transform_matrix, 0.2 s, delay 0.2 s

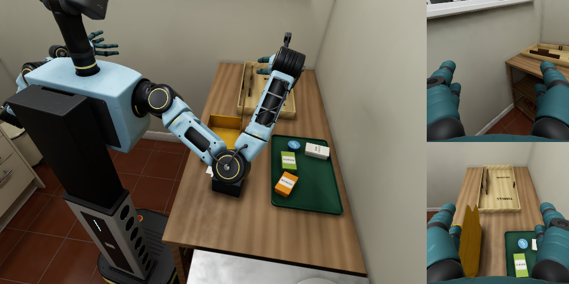R 351 -526 1271, 85 15 -50, 17 -99 0, 112, tips 19 -66 131, 19 66 131, -19 66 131, -19 -66 131. L 484 290 1193, 90 -43 -7, -43 -88 -20, 112, tips 19 66 131, 19 -66 131, -19 -66 131, -19 66 131. Base. Camera -475 -584 1679, 68 24 -69, 34 -94 0
right matrix: 0.494 0.169 0.853 0.351 0.083 -0.986 0.147 -0.526 0.866 -0.002 -0.501 1.271; gripper: 0.112; thumb: 0.019 -0.066 0.131; index: 0.019 0.066 0.131; middle: -0.019 0.066 0.131; ring: -0.019 -0.066 0.131
left matrix: -0.024 -0.435 0.900 0.484 -0.212 -0.878 -0.430 0.290 0.977 -0.201 -0.071 1.193; gripper: 0.112; thumb: 0.019 0.066 0.131; index: 0.019 -0.066 0.131; middle: -0.019 -0.066 0.131; ring: -0.019 0.066 0.131
base: 0.000 0.000 0.000

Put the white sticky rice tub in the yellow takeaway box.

right matrix: 0.494 0.169 0.853 0.352 0.083 -0.986 0.147 -0.526 0.865 -0.002 -0.501 1.271
left matrix: -0.025 -0.435 0.900 0.485 -0.212 -0.878 -0.430 0.290 0.977 -0.202 -0.070 1.192
base: 0.007 -0.006 0.043
